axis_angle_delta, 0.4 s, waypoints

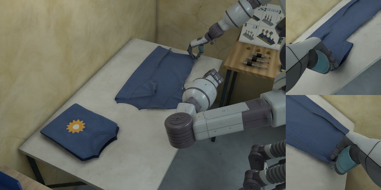R 696 -496 826, 1 0 -100, 100 7 1, 10, tips 22 44 152, 29 73 154, 6 75 154. L 565 -25 844, 0 0 -100, -98 18 0, 0, tips 18 -65 149, 31 -60 154, 4 -63 154. Base. Camera 253 1228 1989, 34 -67 -66, -90 -44 -1

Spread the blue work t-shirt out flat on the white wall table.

right position: -0.7 0.0 -0.1; gripper: 4.6; thumb: -0.1 -1.9 0.1; index: 0.1 1.7 0.0; middle: 0.0 1.6 0.1
left position: 0.0 0.0 0.0; thumb: 0.7 -1.6 -0.8; index: -0.2 1.6 -0.7; middle: 0.3 1.2 -0.5
base: 0.0 0.0 0.0
